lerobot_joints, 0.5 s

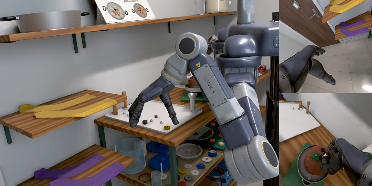R joints 91 74 -14 34 52 -100 -62, 234 -747 180, 2 13 -99, 99 -14 0, 9, tips 17 29 107, 18 63 108, 7 44 64, -10 42 58, -22 41 52. L joints -93 -66 144 127 82 -113 20, 322 350 282, 0 0 -100, -100 0 0, 96, tips 15 12 123, 21 -106 124, 4 -106 125, -13 -107 122, -28 -104 102. Torso joints 556. Base. Camera 177 1030 567, 25 -93 -27, -97 -23 -9
{"right_j1.pos": 90.6, "right_j2.pos": 74.2, "right_j3.pos": -14.3, "right_j4.pos": 34.2, "right_j5.pos": 52.5, "right_j6.pos": -99.9, "right_j7.pos": -62.4, "right_grip.pos": 10, "right_thumb_x.pos": 17.4, "right_thumb_y.pos": 29.5, "right_thumb_z.pos": 107.0, "right_index_x.pos": 18.1, "right_index_y.pos": 62.8, "right_index_z.pos": 107.6, "right_middle_x.pos": 6.5, "right_middle_y.pos": 44.4, "right_middle_z.pos": 64.2, "right_ring_x.pos": -9.7, "right_ring_y.pos": 42.2, "right_ring_z.pos": 57.5, "right_little_x.pos": -21.6, "right_little_y.pos": 40.9, "right_little_z.pos": 52.4, "left_j1.pos": -92.7, "left_j2.pos": -66.4, "left_j3.pos": 144.5, "left_j4.pos": 127.1, "left_j5.pos": 81.8, "left_j6.pos": -113.5, "left_j7.pos": 20.2, "left_grip.pos": 100, "left_thumb_x.pos": 15.0, "left_thumb_y.pos": 12.0, "left_thumb_z.pos": 123.1, "left_index_x.pos": 21.1, "left_index_y.pos": -105.7, "left_index_z.pos": 124.2, "left_middle_x.pos": 4.0, "left_middle_y.pos": -106.2, "left_middle_z.pos": 125.3, "left_ring_x.pos": -12.6, "left_ring_y.pos": -106.9, "left_ring_z.pos": 121.5, "left_little_x.pos": -28.2, "left_little_y.pos": -104.4, "left_little_z.pos": 102.2, "t1.pos": 556.1, "forward.pos": 0.0, "left.pos": 0.0, "turn_left.pos": 0.0}

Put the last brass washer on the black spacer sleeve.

{"right_j1.pos": 90.0, "right_j2.pos": 75.8, "right_j3.pos": -14.1, "right_j4.pos": 28.3, "right_j5.pos": 52.7, "right_j6.pos": -99.5, "right_j7.pos": -63.8, "right_grip.pos": 0, "right_thumb_x.pos": 17.4, "right_thumb_y.pos": 31.8, "right_thumb_z.pos": 104.7, "right_index_x.pos": 19.0, "right_index_y.pos": 58.1, "right_index_z.pos": 105.1, "right_middle_x.pos": 6.5, "right_middle_y.pos": 44.5, "right_middle_z.pos": 64.2, "right_ring_x.pos": -9.7, "right_ring_y.pos": 42.4, "right_ring_z.pos": 57.3, "right_little_x.pos": -20.8, "right_little_y.pos": 40.0, "right_little_z.pos": 53.1, "left_j1.pos": -92.7, "left_j2.pos": -66.4, "left_j3.pos": 144.5, "left_j4.pos": 127.1, "left_j5.pos": 81.9, "left_j6.pos": -113.5, "left_j7.pos": 20.2, "left_grip.pos": 100, "left_thumb_x.pos": 15.0, "left_thumb_y.pos": 12.0, "left_thumb_z.pos": 123.1, "left_index_x.pos": 21.1, "left_index_y.pos": -105.7, "left_index_z.pos": 124.2, "left_middle_x.pos": 4.0, "left_middle_y.pos": -106.2, "left_middle_z.pos": 125.3, "left_ring_x.pos": -12.6, "left_ring_y.pos": -106.9, "left_ring_z.pos": 121.5, "left_little_x.pos": -28.2, "left_little_y.pos": -104.4, "left_little_z.pos": 102.2, "t1.pos": 556.1, "forward.pos": -0.1, "left.pos": -0.2, "turn_left.pos": 0.0}
